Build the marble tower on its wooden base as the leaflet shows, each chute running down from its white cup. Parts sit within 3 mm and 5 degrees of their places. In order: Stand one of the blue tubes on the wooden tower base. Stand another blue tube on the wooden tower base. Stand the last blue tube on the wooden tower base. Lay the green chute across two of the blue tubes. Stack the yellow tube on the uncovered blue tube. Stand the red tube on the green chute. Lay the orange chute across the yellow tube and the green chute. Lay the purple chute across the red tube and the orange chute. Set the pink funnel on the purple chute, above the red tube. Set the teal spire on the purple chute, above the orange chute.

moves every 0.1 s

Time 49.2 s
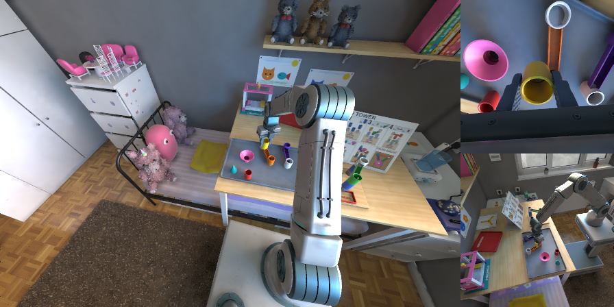C551 R547662400500600501596500527039e551554327

R555497488499499500500
R555496487499499500500
R555496488500499500500
R554496488
R555497487500499500500
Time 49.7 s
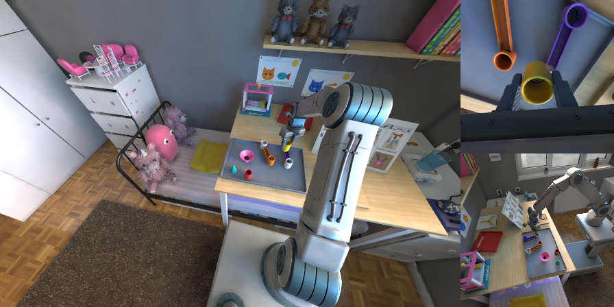C551 R576659394500600501596500529039e564552322

R555497487
R555497488500499500500
R555497488
R555498488500499500500
R554498488
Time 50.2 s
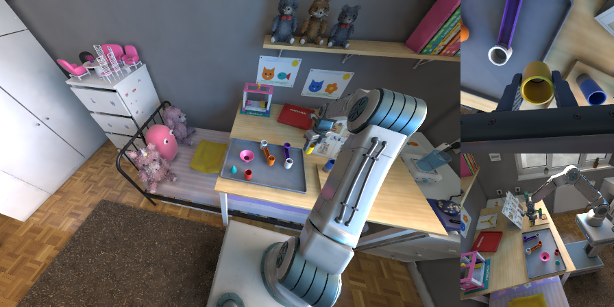C551 R604657387500600501595500531039e578554317

R551499488
R542502490
R530504493500499500500
R516503497
hold
